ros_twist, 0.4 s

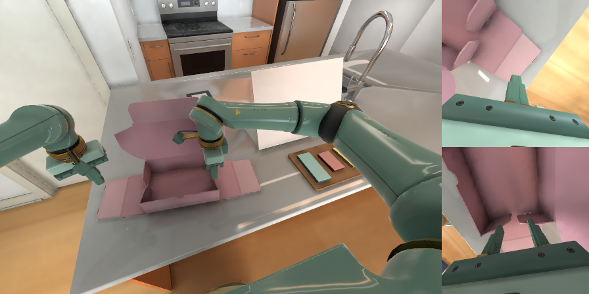R 437 -101 80, 2 0 -100, 99 -11 2, 51. L 492 230 93, 0 0 -100, -28 96 0, 0. Base. Camera 122 -24 521, 65 -22 -73, -32 -95 0

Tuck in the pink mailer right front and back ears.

right_twist: {linear: {x: 0.000, y: 0.000, z: 0.000}, angular: {x: 0.00, y: 0.00, z: 0.00}}
right_gripper: {position: 0.053}
left_twist: {linear: {x: 0.035, y: 0.099, z: -0.111}, angular: {x: -0.02, y: 0.01, z: -1.15}}
left_gripper: {position: 0.000}
cmd_vel: {linear: {x: 0.000, y: 0.000}, angular: {z: 0.000}}
